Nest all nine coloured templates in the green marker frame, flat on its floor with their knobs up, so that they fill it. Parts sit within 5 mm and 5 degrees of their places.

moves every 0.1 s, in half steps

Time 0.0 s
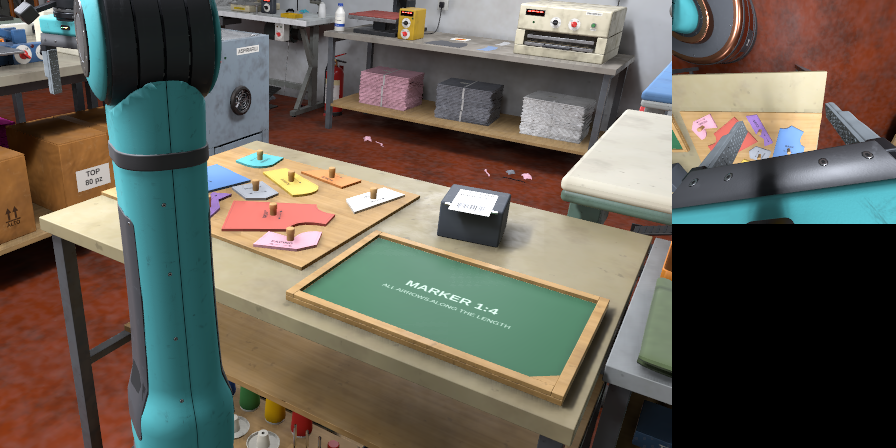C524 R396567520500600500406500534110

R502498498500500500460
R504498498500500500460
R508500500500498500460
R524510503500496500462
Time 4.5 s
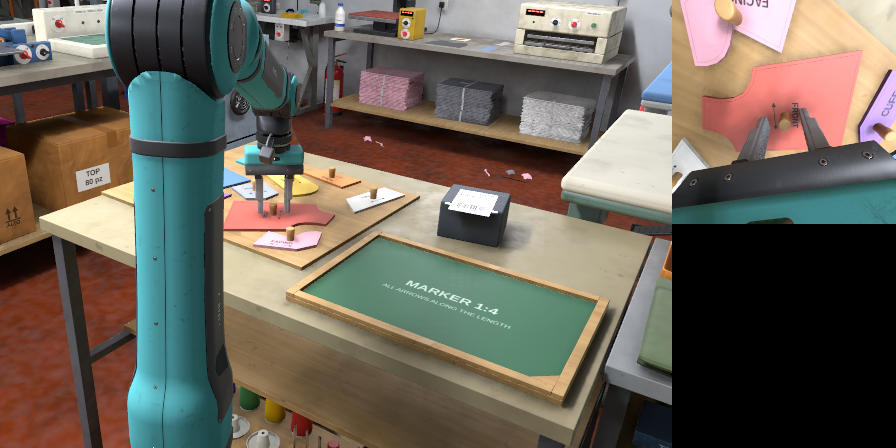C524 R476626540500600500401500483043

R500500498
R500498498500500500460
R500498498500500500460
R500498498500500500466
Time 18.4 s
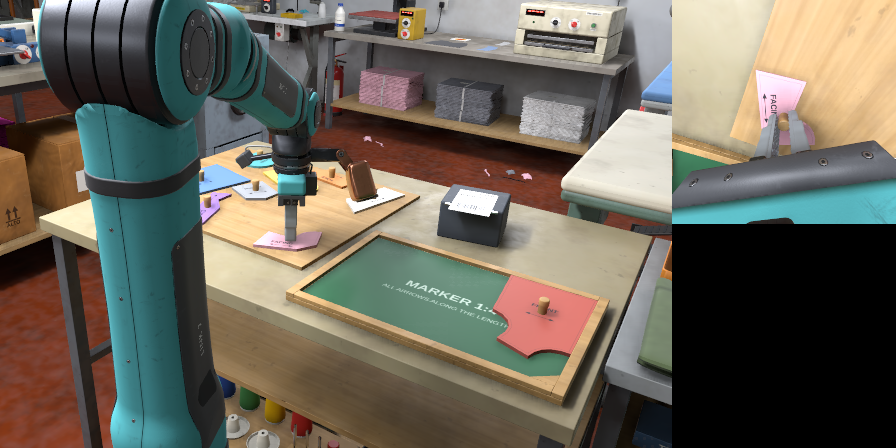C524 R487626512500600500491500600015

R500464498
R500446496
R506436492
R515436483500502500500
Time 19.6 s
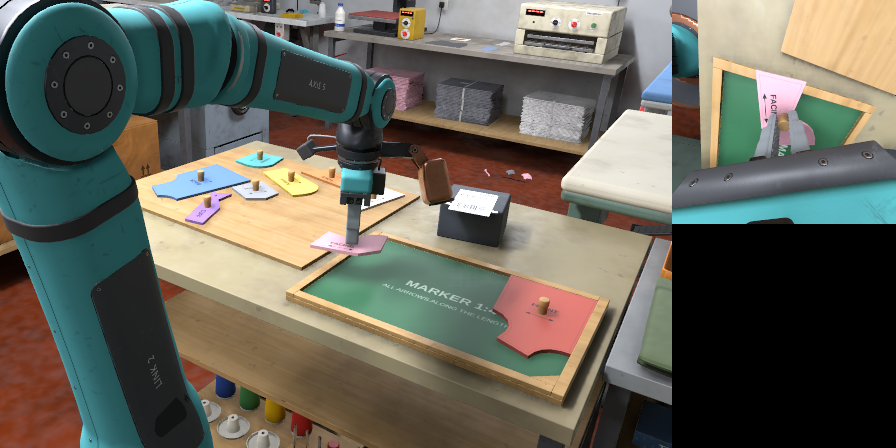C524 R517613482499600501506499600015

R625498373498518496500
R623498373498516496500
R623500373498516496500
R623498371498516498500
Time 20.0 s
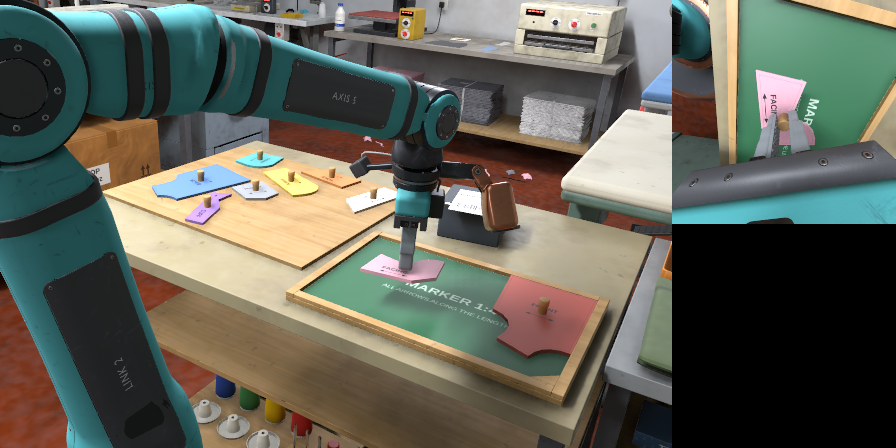C524 R537613461499600501515499599015

R625498371498518498500
R627498369498518498500
R625500371496518498500
R619500375496516498500
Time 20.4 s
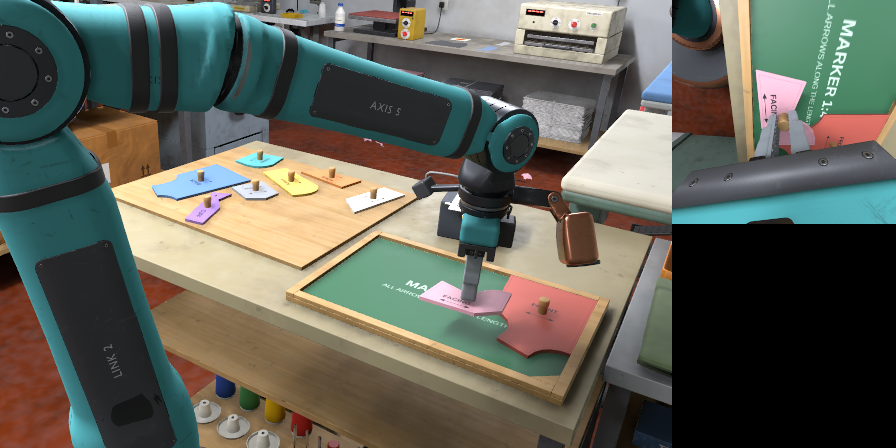C524 R557613441499600501525499597015

R602502392496514498500
R583504413498512498500
R557514441
R534528464
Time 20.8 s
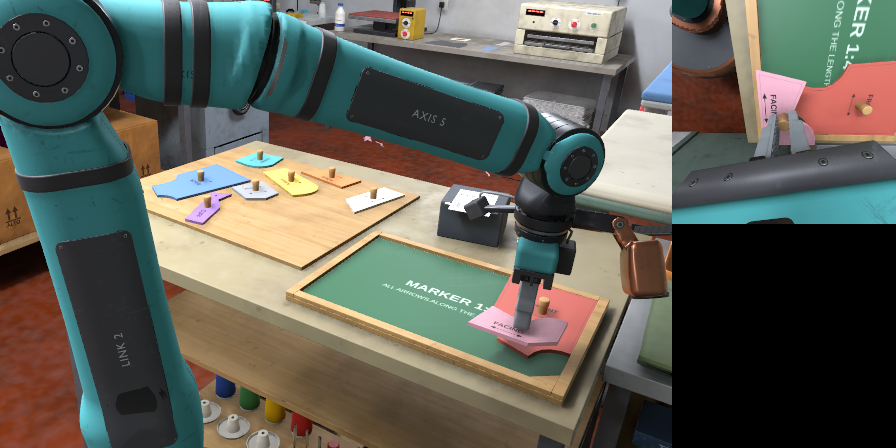C524 R570614427499600501531500595015

R515540481498502498500
R506544492
R502536498
R500524500
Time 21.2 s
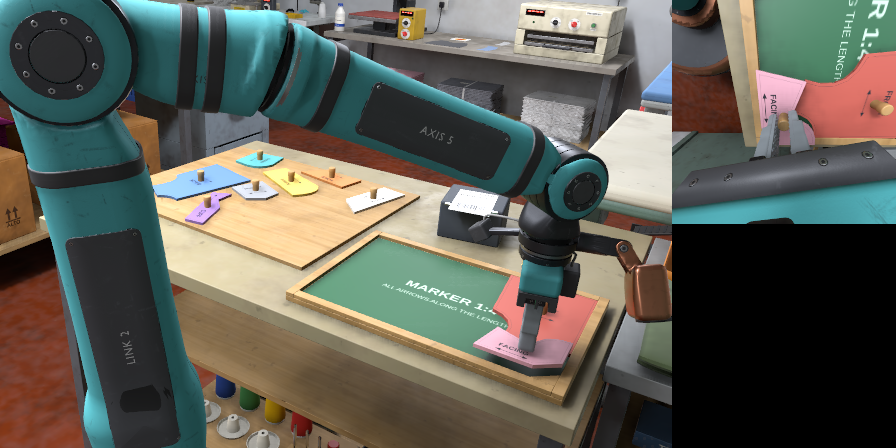C524 R572621426500600500532500595015

R498512500
hold
hold
R498498498
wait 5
R496496500
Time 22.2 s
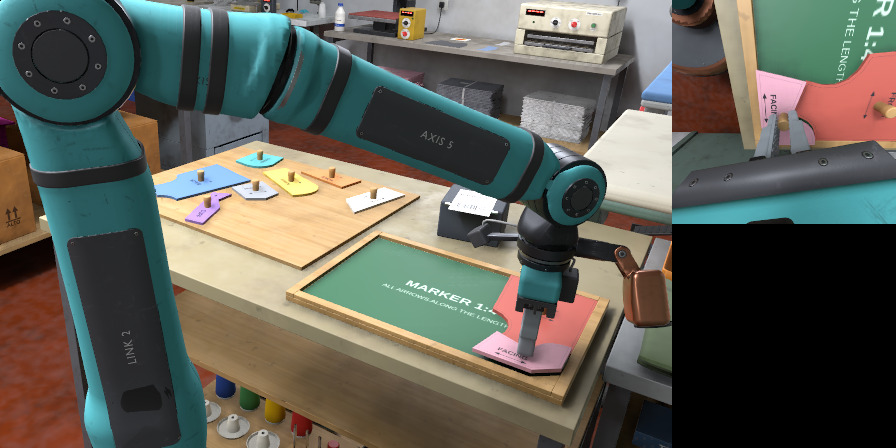C524 R572623426500600500532500595015

hold
hold
R498498498
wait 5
R500500500
R500504500
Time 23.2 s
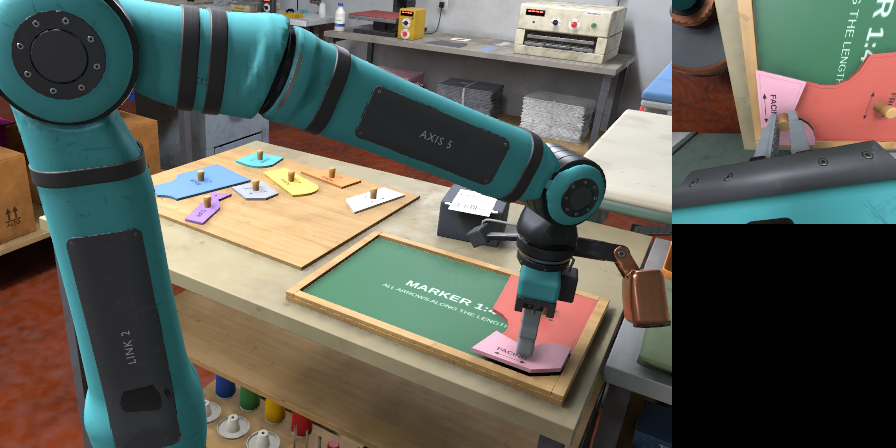C524 R572623426500600500532500595015

R500506500
R498506500
R498504498
R498504496
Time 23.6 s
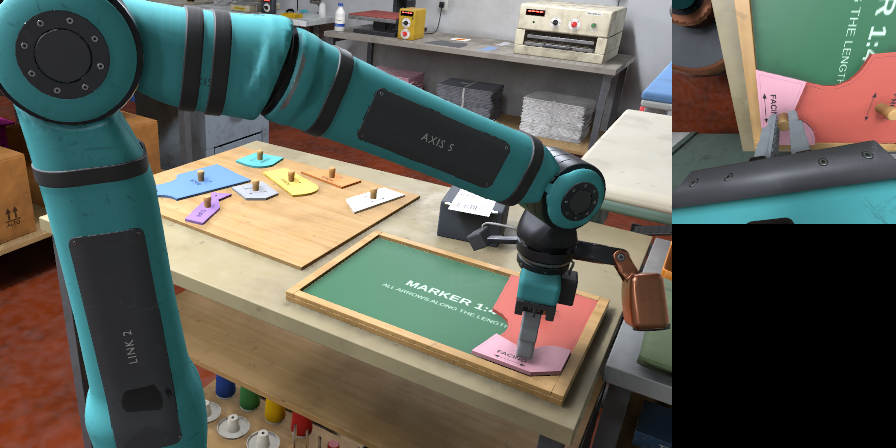C524 R572624426500600500532500595015

R500504496
R500506496
R500506496
hold
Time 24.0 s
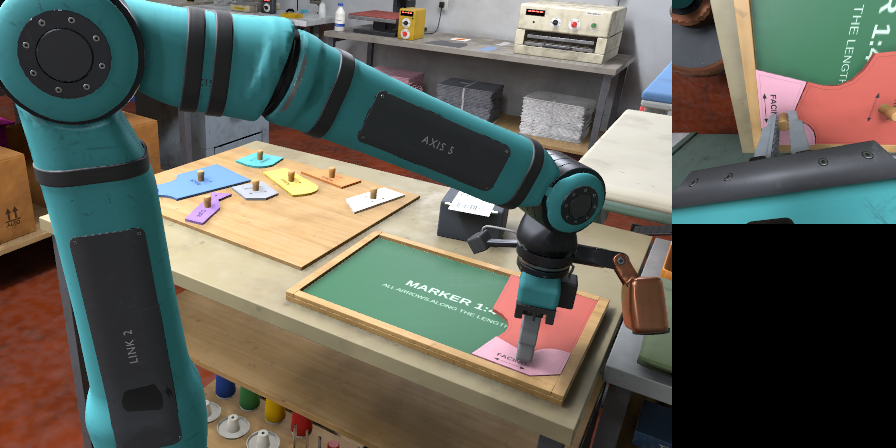C524 R572625425500600500532500595015

R498504496
hold
hold
hold
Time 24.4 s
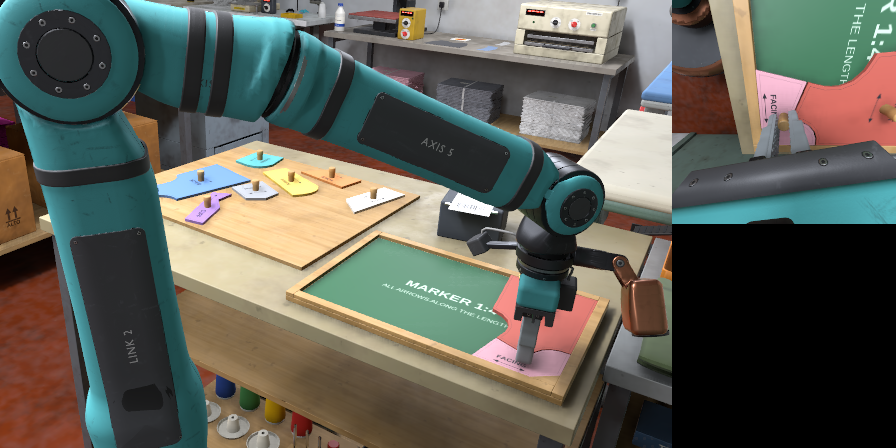C524 R572626425500600500532500595015

R498498498500500500500
hold
hold
hold
R498498498500500500500
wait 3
R498498498500500500528
hold
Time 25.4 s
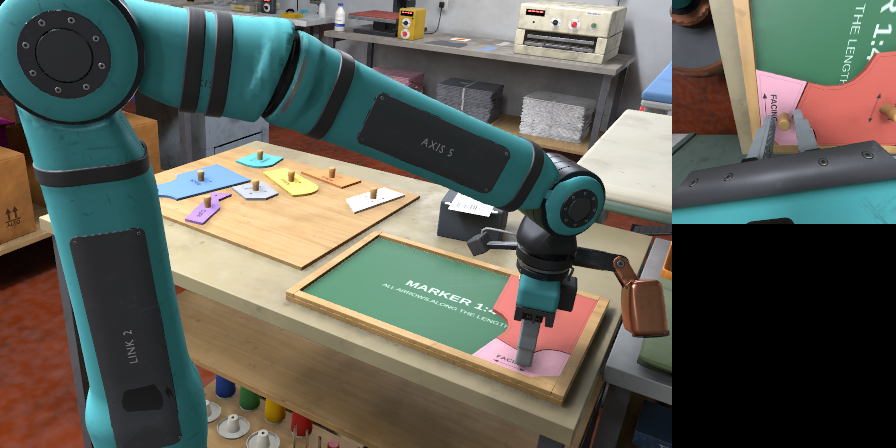C524 R572626425500600500532500595038

hold
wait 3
R498494498
R500488498
R498472498
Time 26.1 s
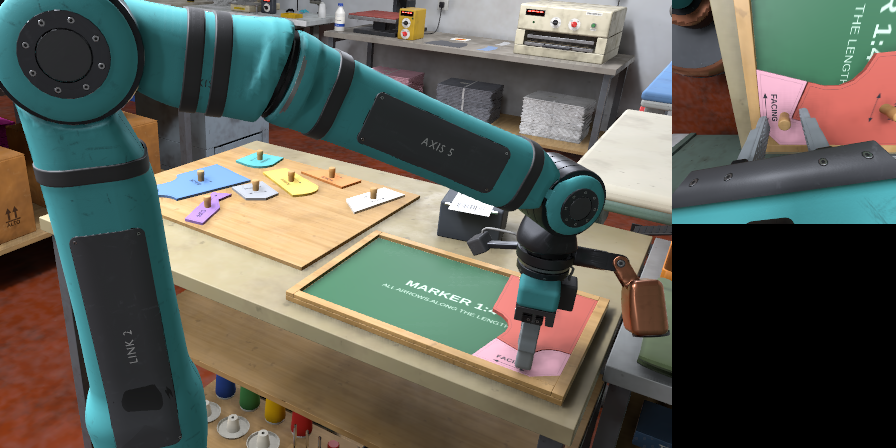C524 R572625425500600500532500595043

R494458502
R483448515498498498500
R468448534
R443460561500496500500
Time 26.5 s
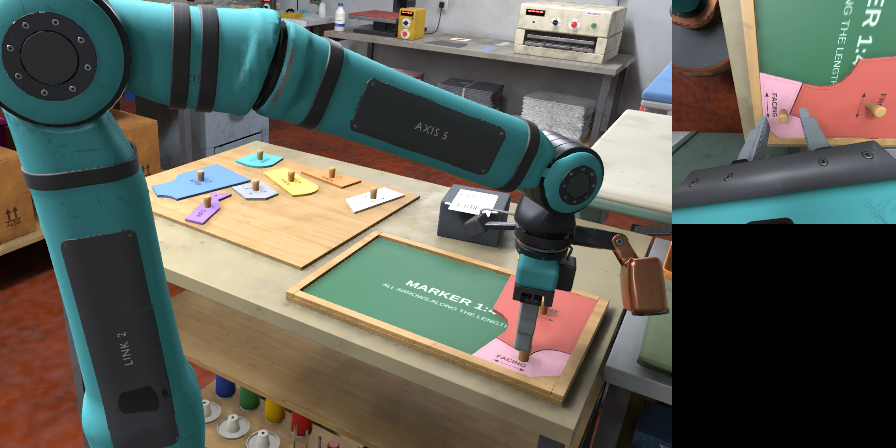C524 R571619426500600500531500595043

R421474586
R400486608502496500500
R386494622500494500500
R379498631
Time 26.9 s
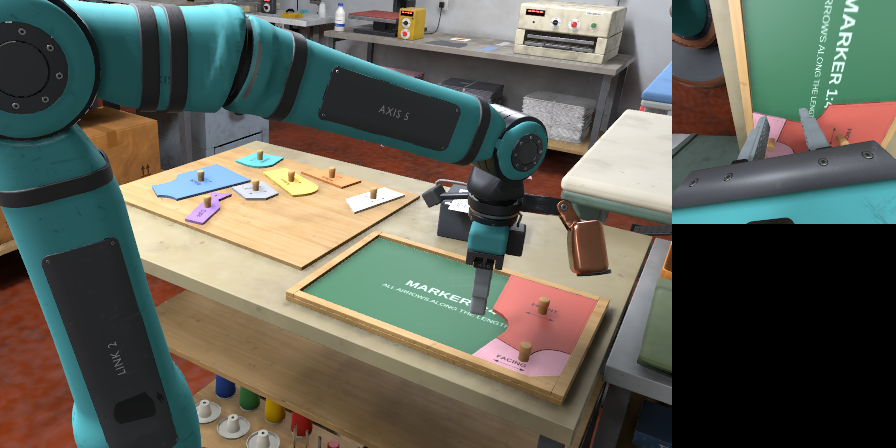C524 R556615443501600499529500596043

R377498635502494502500
R377498635502494502500
R377498635502494502500
R377500635502494502500
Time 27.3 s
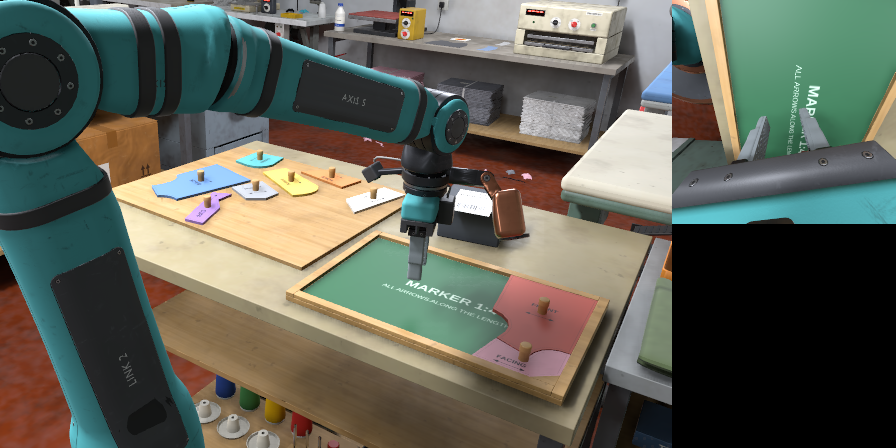C524 R536615465501600499526501597043

R377500635502494502500
R375500637502494502500
R373498639502494502500
R371500641502494502500
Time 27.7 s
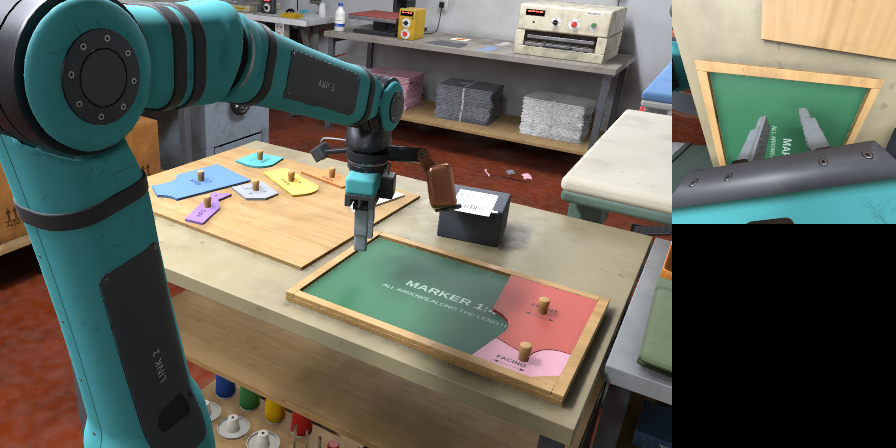C524 R516615488502600499523501597043

R369500641502494504500
R370500643502494504500
R370498643502494504500
R372498643502494502500
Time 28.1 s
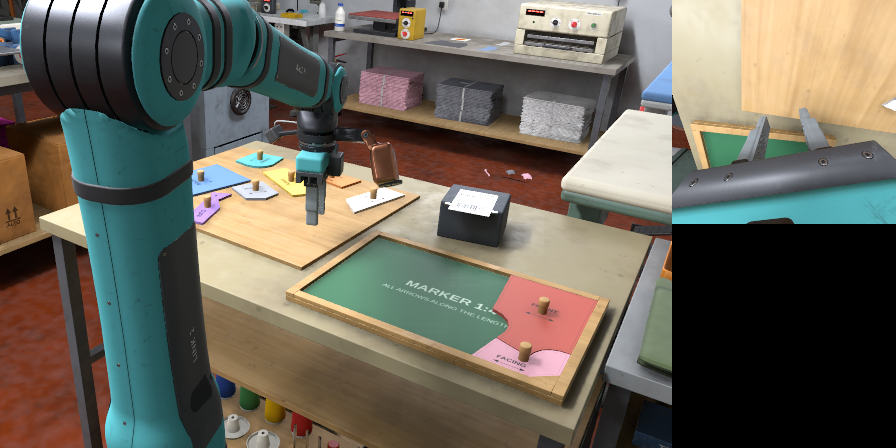C524 R496615511501600499519501598043

R371498641502494502500
R371500641502494502500
R370500643502494502500
R370500643502494502500
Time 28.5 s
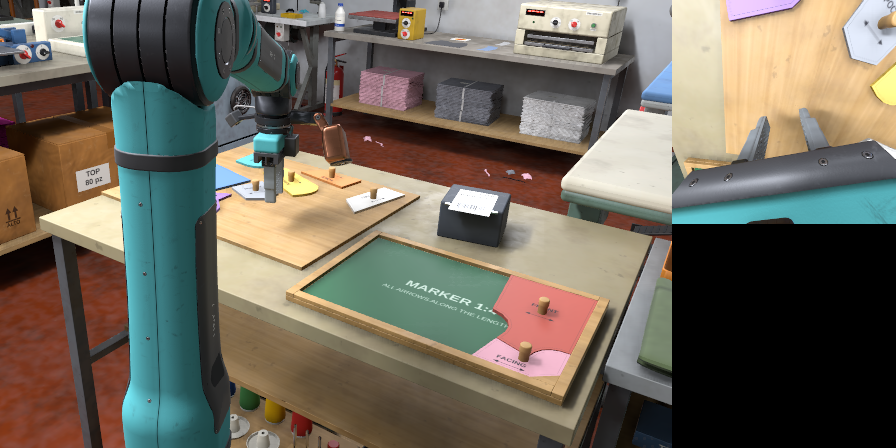C524 R475615535501600499516501599043

R372500643502494502500
R371500641502494502500
R371502641502494502500
R375504639502494502500
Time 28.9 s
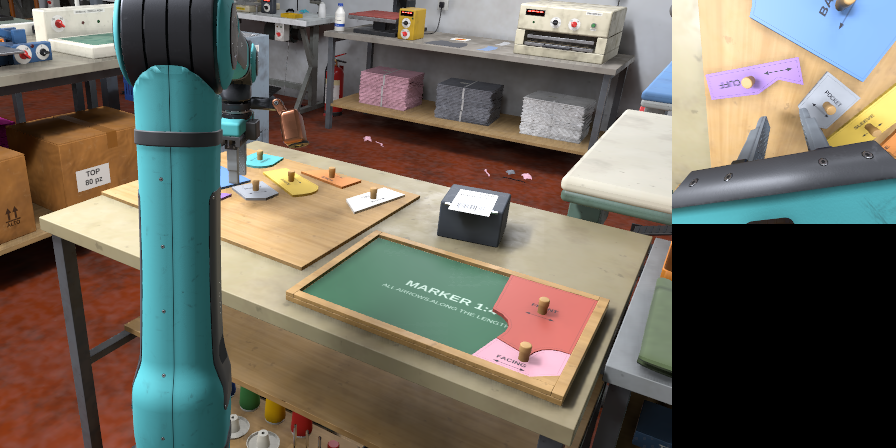C524 R454615558501600500513500599043

R381510633502494502500
R398512616502494502500
R417516593
R443512565
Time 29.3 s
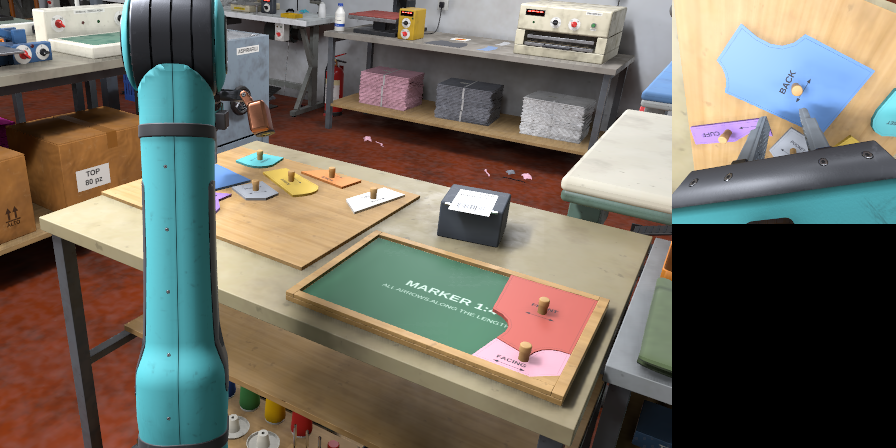C524 R436617578501600500509500600043

R466508538500498502500
R485502519
hold
hold
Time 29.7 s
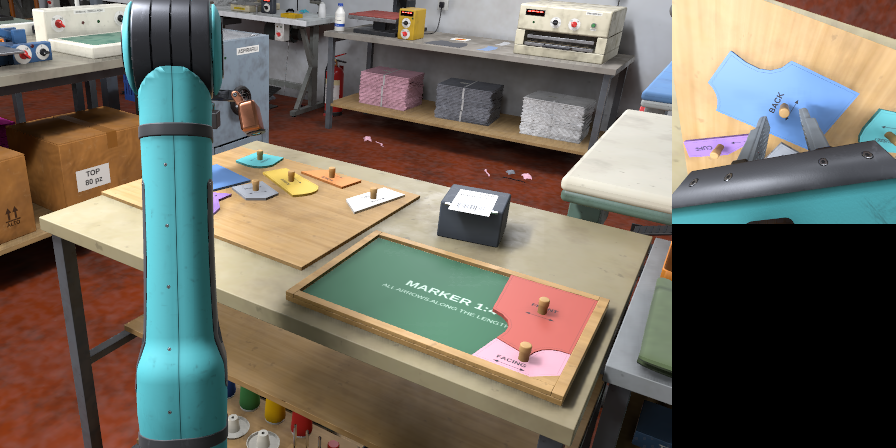C524 R432618583501600499509500600043

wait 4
R504496498
hold
hold
hold
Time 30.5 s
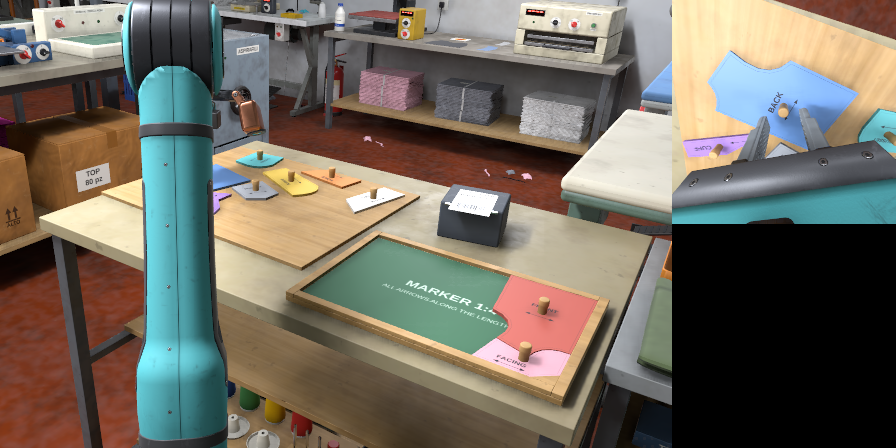C524 R432618583501600500508500600043

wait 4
R500510496
R500524496
R500536496
R500538496
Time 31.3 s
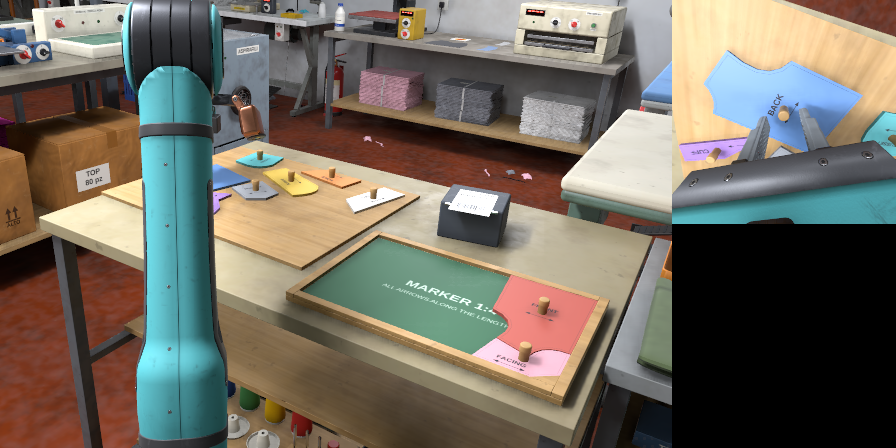C524 R432622583500600500509500600043

R500530496
R500520498
hold
hold
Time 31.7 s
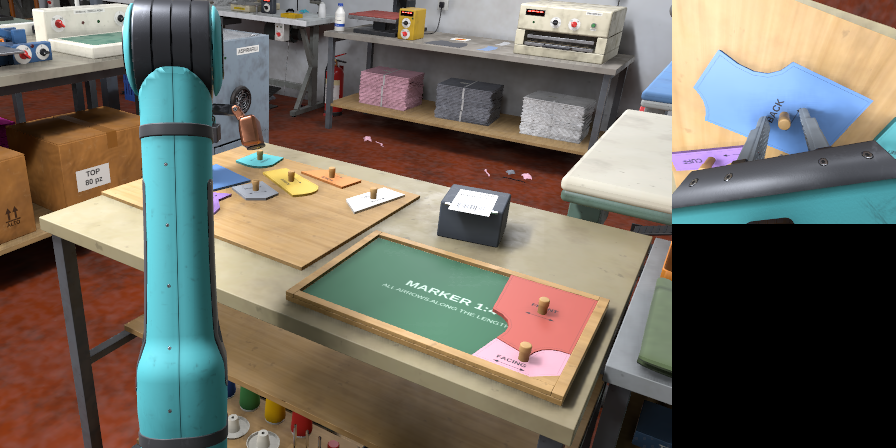C524 R432626583500600500509500600043

hold
R502498498500500500460
R502498498500500500460
R502498498500500500472
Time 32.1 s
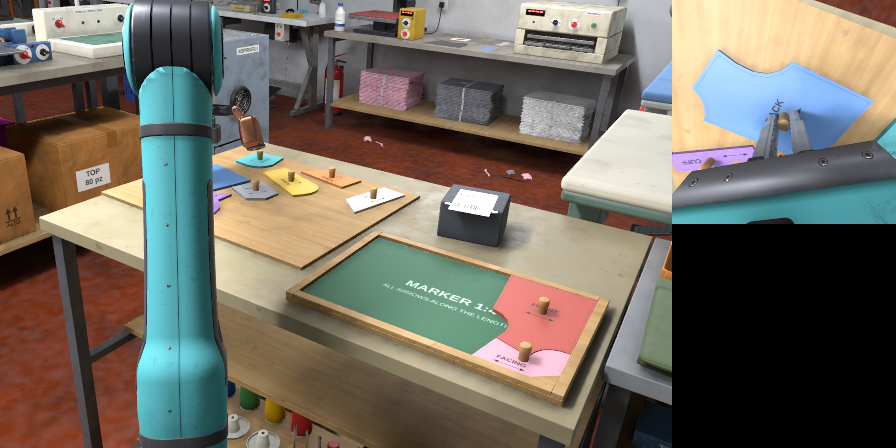C524 R432626583501600500509500600015

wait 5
R500492498
R500482498
R500462498
R502444496
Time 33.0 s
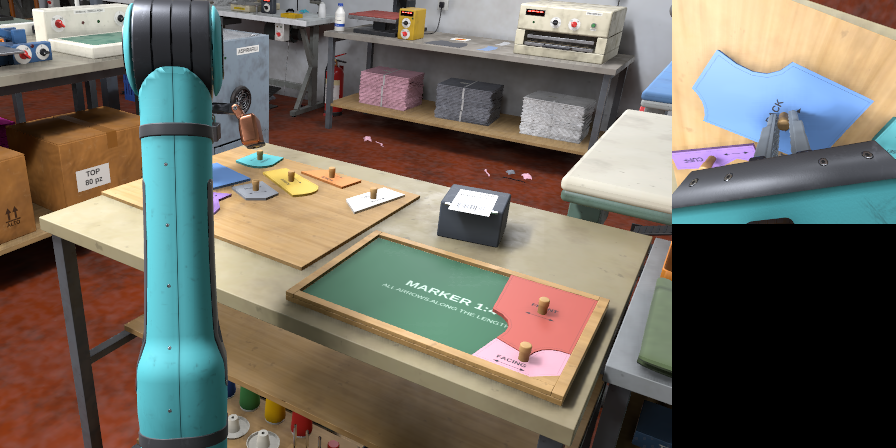C524 R432625583501600499509500600015

R506432492502496502500
R511434485502490502500
R524450471500474502500
R540468454500458500500
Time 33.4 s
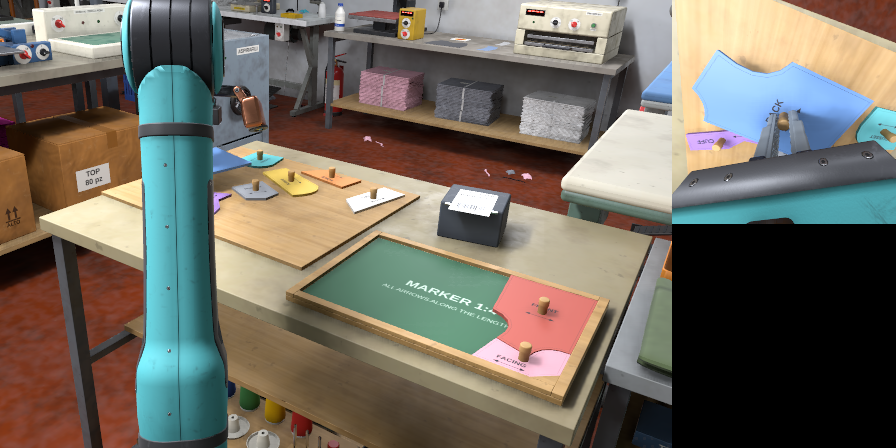C524 R433615581500600500503500600015

R556484431500438500500
R571490412500424500500
R581494399500412500500
R588496393500408500500
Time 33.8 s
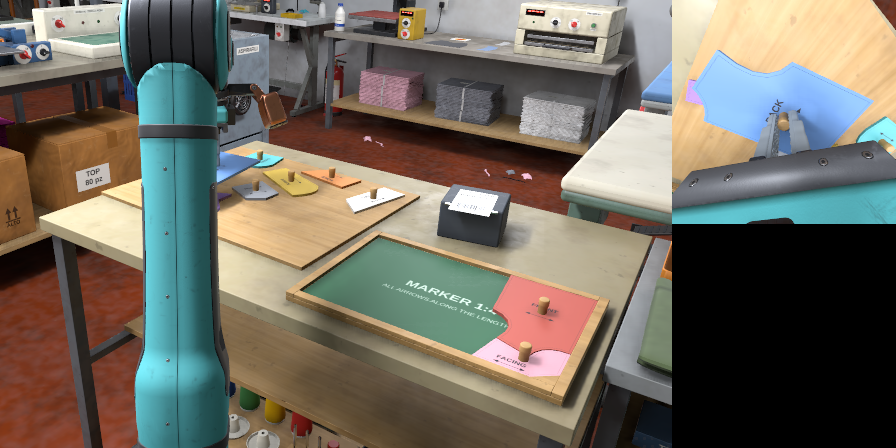C524 R443613569500600500464500593015

R590496391500404500500
R590496389500402498500
R590496391502402498500
R590496391502402500500
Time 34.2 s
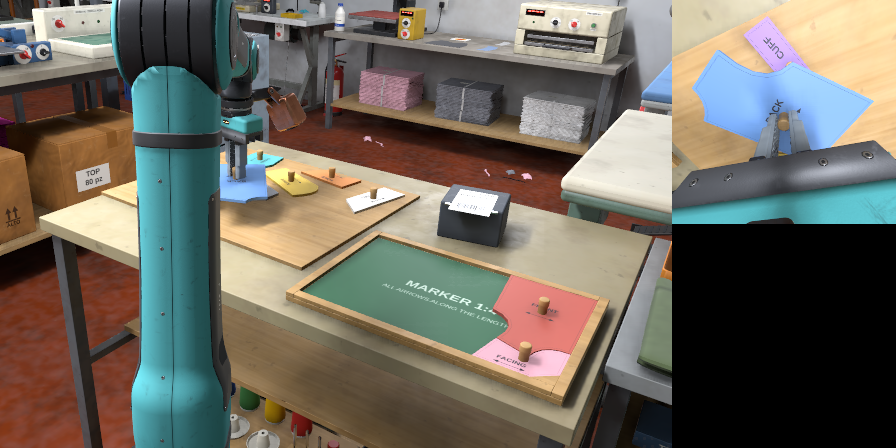C524 R458613551500600500420500560015

R590496391500402500500
R590496389500402500500
R590498389500402500500
R590498389500402500500
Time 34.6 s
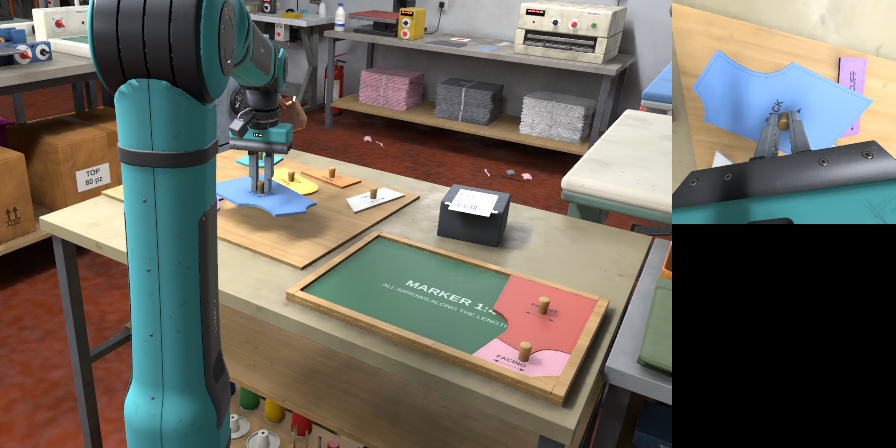C524 R473613533499600500400499508015

R590498389500402500500
R590496391500402498500
R590496391500402498500
R590496391498402498500
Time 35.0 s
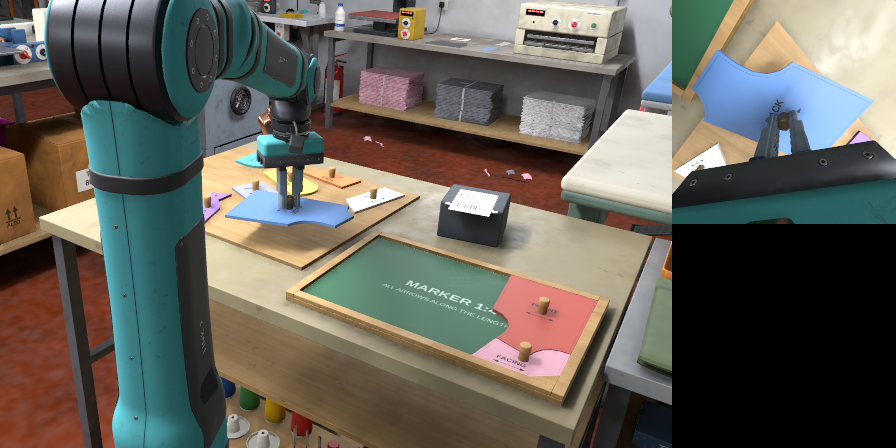C524 R487613516499600501411500454015

R590498391498402498500
R590498391498402498500
R590496391500402500500
R588496391500404500500
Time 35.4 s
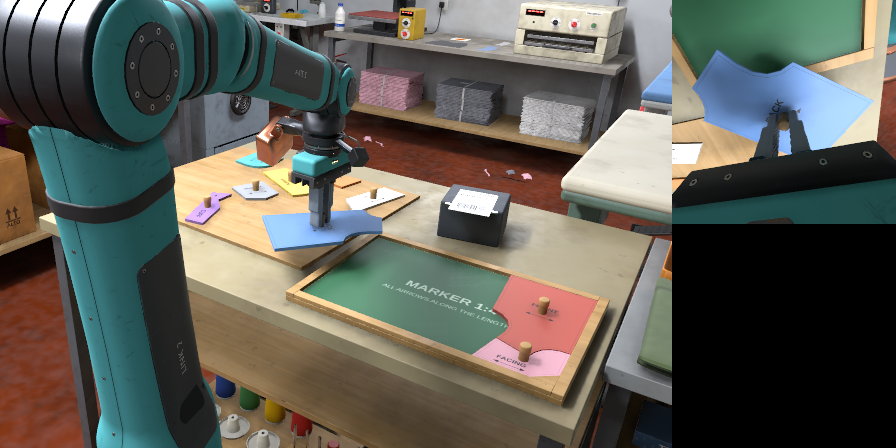C524 R500613500500600500444500417015

R584496395498408500500
R579498404498414498500
R568502420498426498500
R553506437498442498500
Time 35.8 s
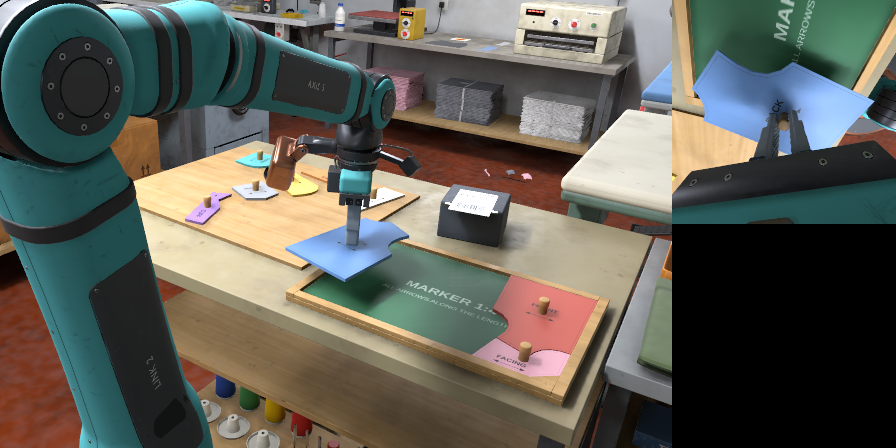C524 R515613482499600500499500400015

R536518458498464498500
R521530475498480498500
R509540489
R502540496
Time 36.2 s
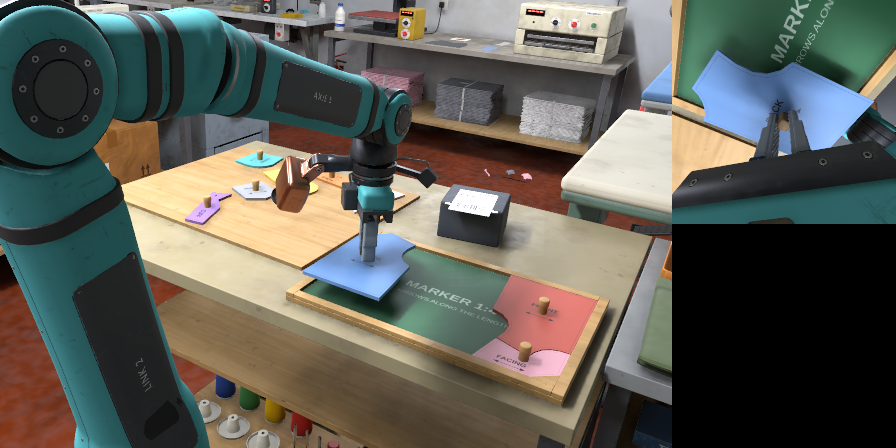C524 R520618476500600499515500401015

R500532498
R498520498
R500508500
hold
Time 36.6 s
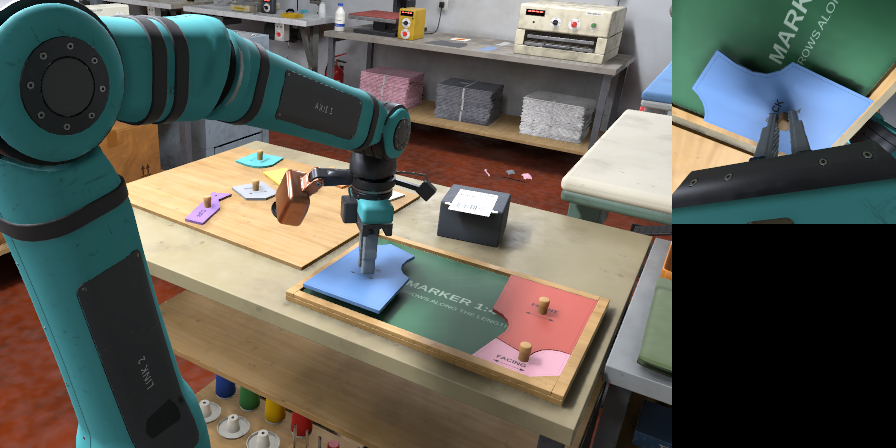C524 R520622476500600499516499401015

hold
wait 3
R498498498
R496498498
hold
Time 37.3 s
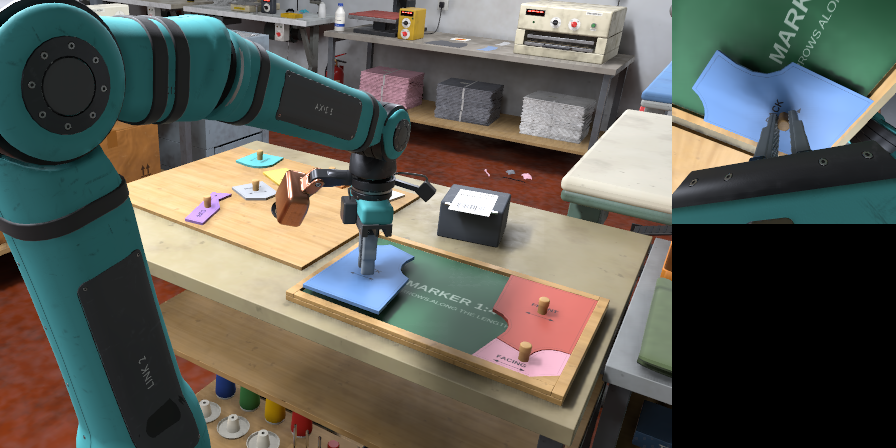C524 R520623476500600499516499401015

hold
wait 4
R500502500500498500500
R500504500
R500508500
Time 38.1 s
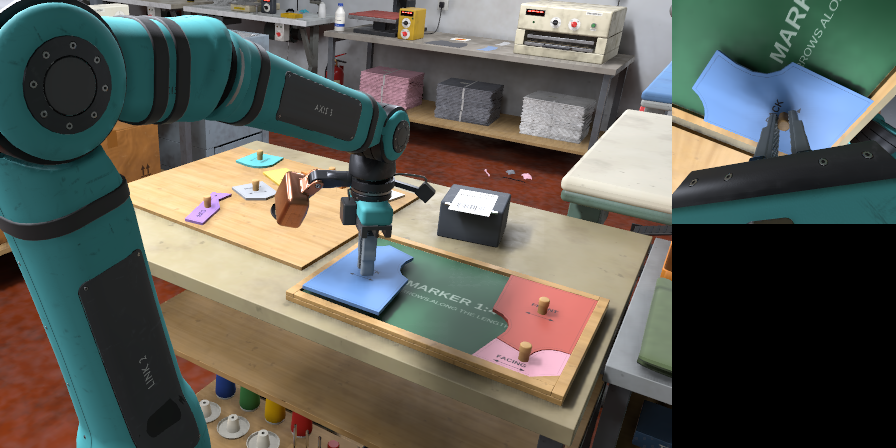C524 R520623476500600499516499401015

R498508500
R498508498
R496506498
R494504496
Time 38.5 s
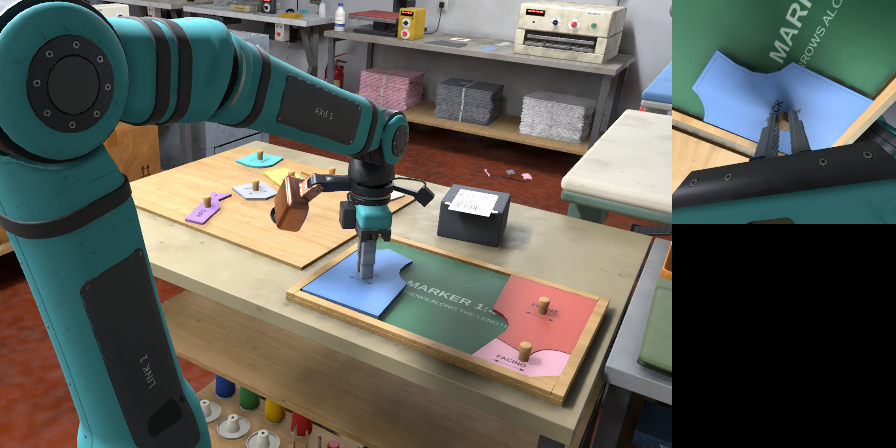C524 R520625476500600499516499401015

R490502497
R492502496
hold
R498502496
R498502496
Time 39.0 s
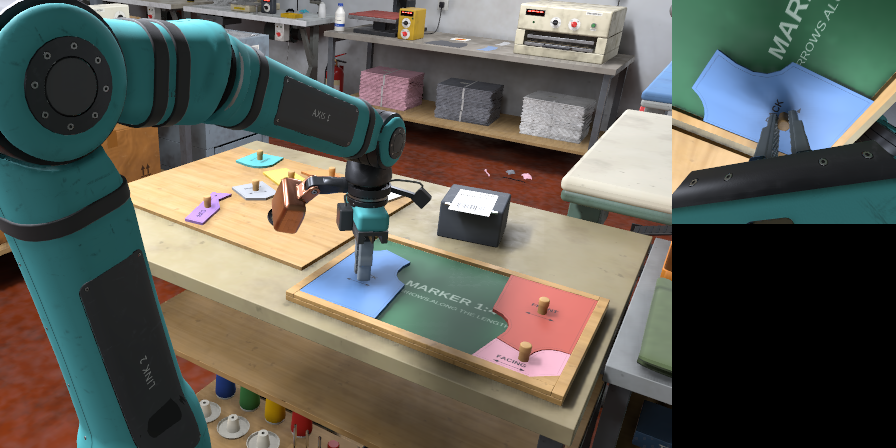C524 R519626476500600500516500401015

hold
R498502496500500500500
hold
hold
hold
R500498498500500500500
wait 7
R500498498500500500527
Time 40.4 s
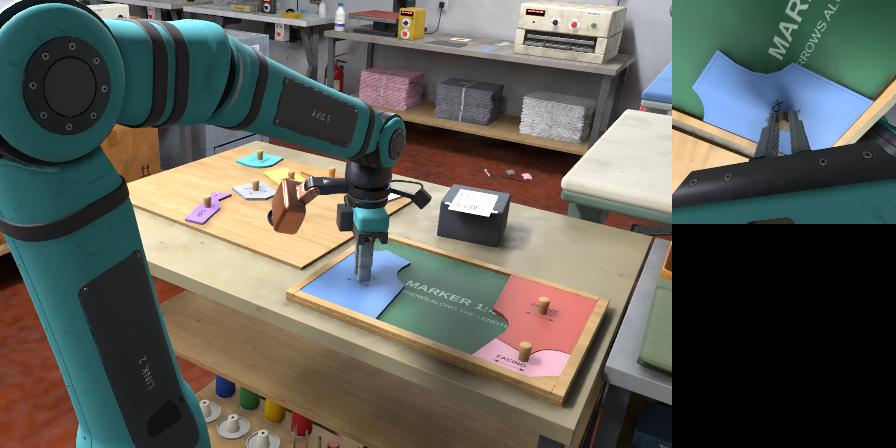C524 R519626476500600500516500401016

hold
hold
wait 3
R498494498
R496488498
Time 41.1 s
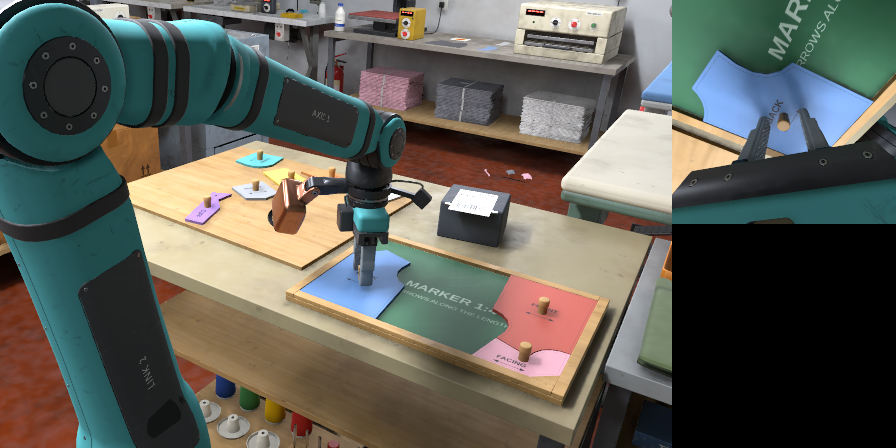C524 R519626476500600500516500401042

R496472500
R496458504
R497448520500498500500
R496450540
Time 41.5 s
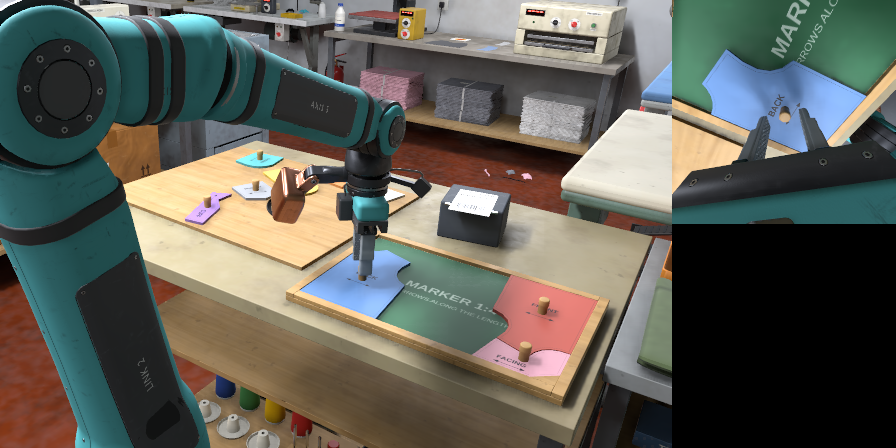C524 R518620477500600500517500401042

R492462575500494500500
R488476607500492500500
R483488637500490500500
R480494655500490500500
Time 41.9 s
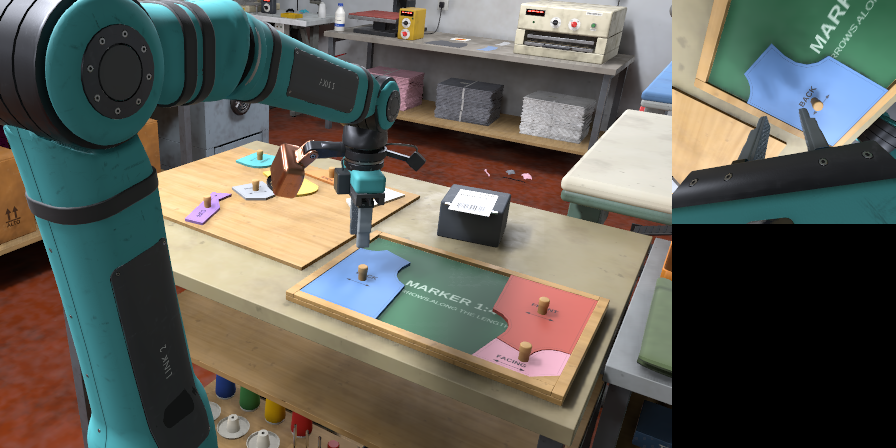C524 R517615492500600500520499402042

R479498667500490502500
R479498671502490502500
R479498673502488502500
R479498673502488500500
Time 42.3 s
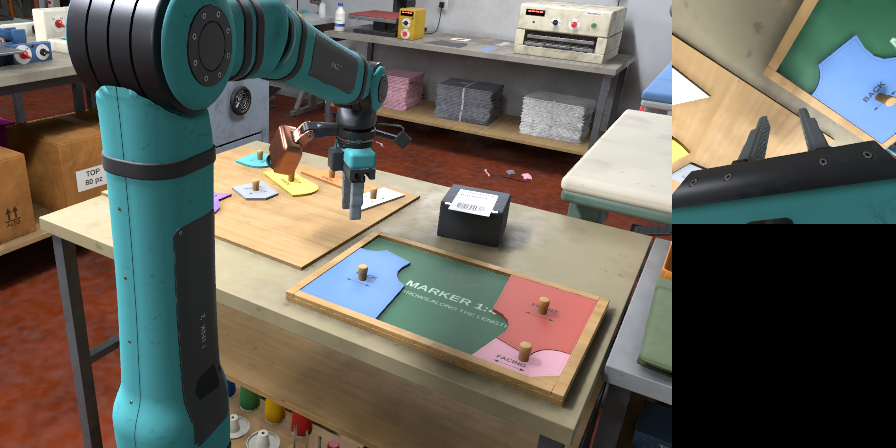C524 R514615520500600499526499403042

R479498675502488500500
R479500675502488500500
R479500673502488500500
R479500673502488500500
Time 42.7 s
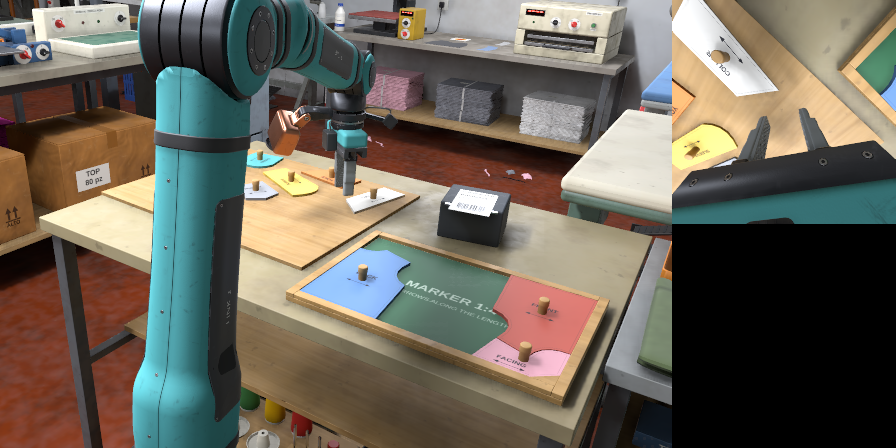C524 R511615549500600499532499405042

R481500673502490500500
R481502673502490500500
R481506667502490500500
R482510655502490500500
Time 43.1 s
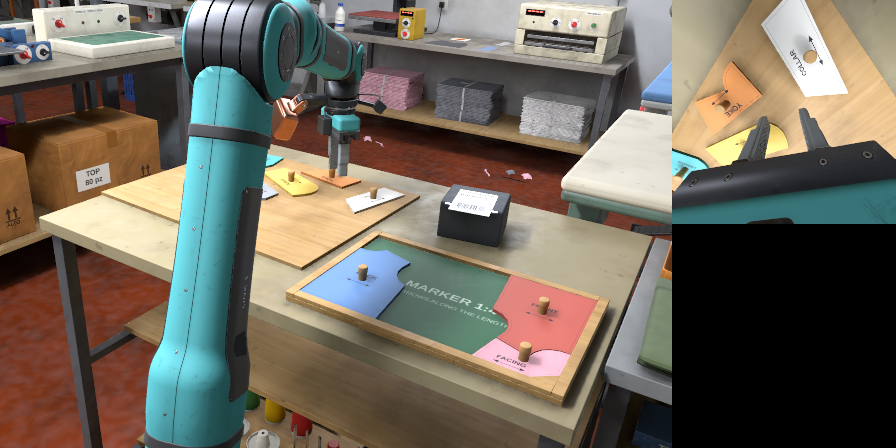C524 R507616578500600499538499407042

R485512629502490500500
R489512599
R493508562
R498504534502498502500
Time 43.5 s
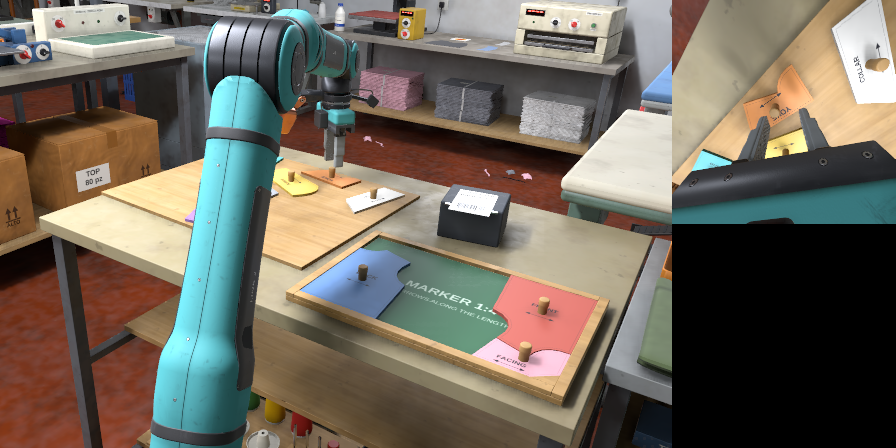C524 R505618596500600499542499409042

hold
R500498504
hold
hold
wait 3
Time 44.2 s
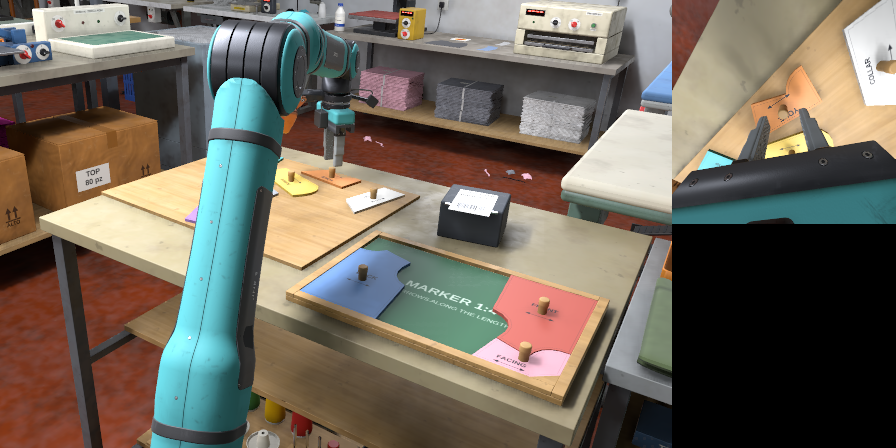C524 R505618598500600500542500409042

R500512500
R498526500
R498538500
R498536500
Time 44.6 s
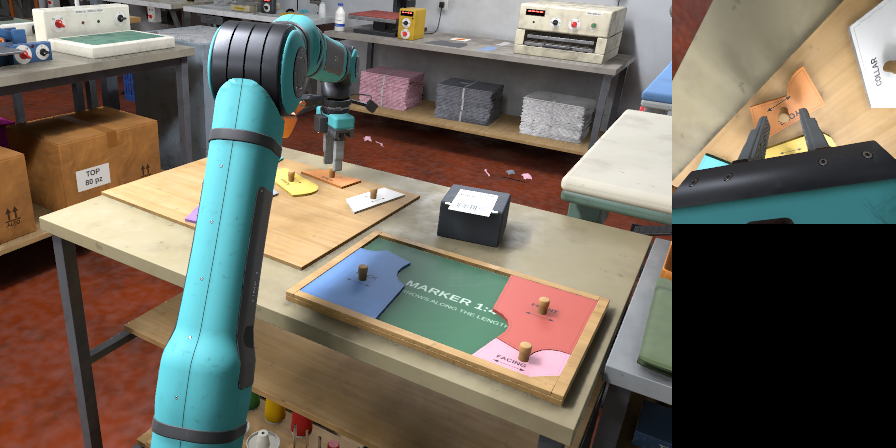C524 R505622599500600500542500409042

R498528498
R500520498
hold
hold
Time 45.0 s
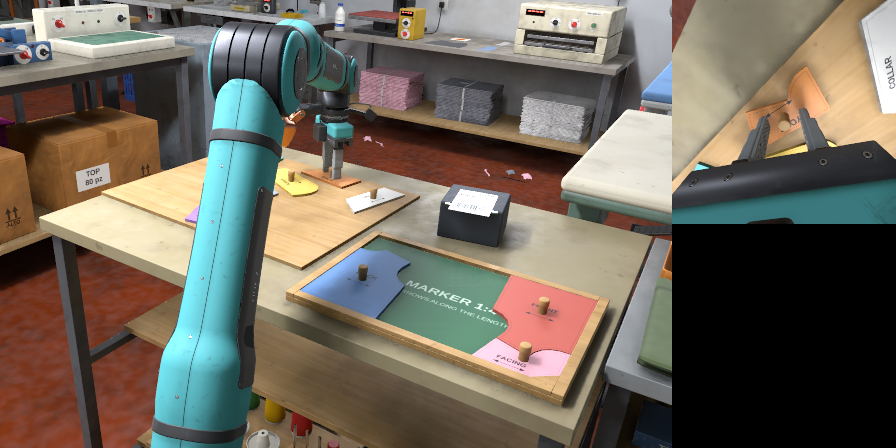C524 R505627599500600500542500409042

R500498498
R500498498500500500460
R500498498500500500460
R500498498500500500462
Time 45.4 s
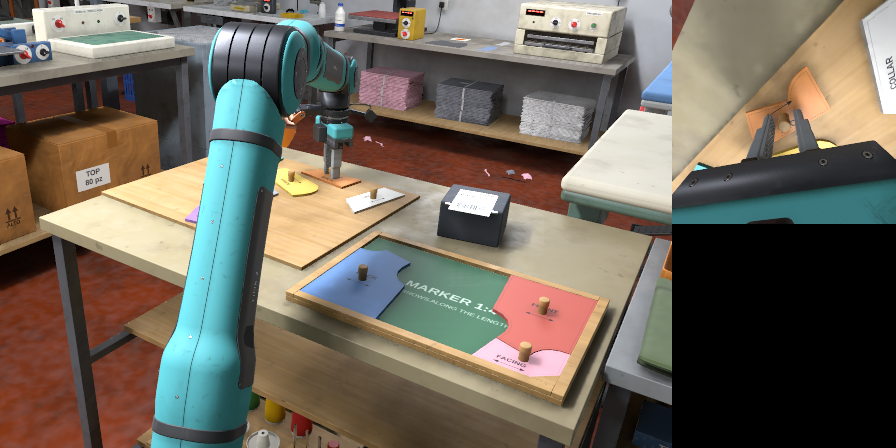C524 R505627599500600500542500409017

hold
R500496498
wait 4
R500490498
R500482498
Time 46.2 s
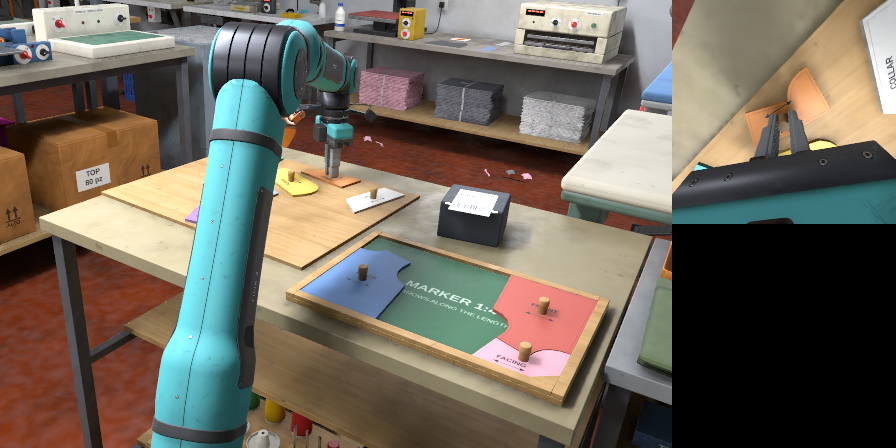C524 R505627599500600500542500409014

R500462498
R502446496
R504436492500504500500
R505438486500512500500
